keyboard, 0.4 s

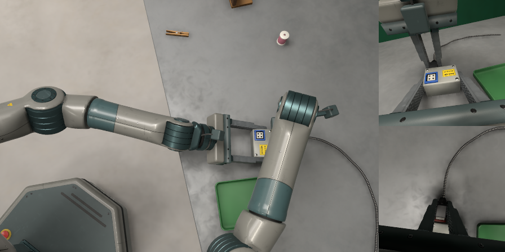R 266 928 217, 16 99 1, 0 1 -100, 25. L 202 931 196, 90 45 -1, -1 0 -100, 80. Camera 955, 0 97 26, 100 0 0

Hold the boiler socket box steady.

R> a8 x25 L> d3 f1 x10
